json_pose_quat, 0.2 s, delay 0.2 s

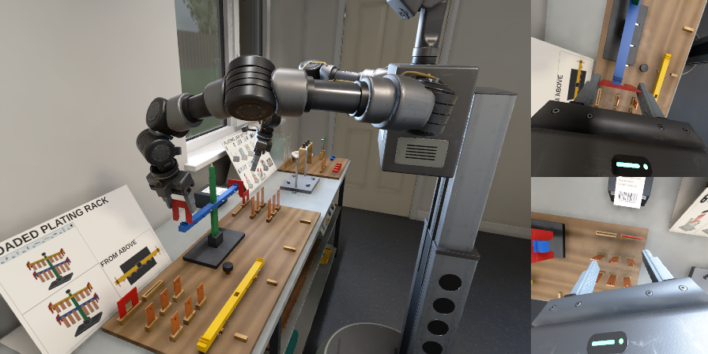R 617 -179 227, 30 6 -95, 28 -96 2, 76. L 658 328 260, -2 -38 -93, -100 6 -1, 63. Base. Camera 195 1021 654, 28 -89 -36, -95 -30 1
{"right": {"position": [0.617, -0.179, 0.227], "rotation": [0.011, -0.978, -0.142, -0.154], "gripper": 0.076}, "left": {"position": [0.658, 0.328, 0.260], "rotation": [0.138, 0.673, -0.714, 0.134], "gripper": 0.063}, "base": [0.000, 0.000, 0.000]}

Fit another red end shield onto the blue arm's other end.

{"left": {"position": [0.658, 0.323, 0.260], "rotation": [0.139, 0.668, -0.719, 0.133], "gripper": 0.054}}
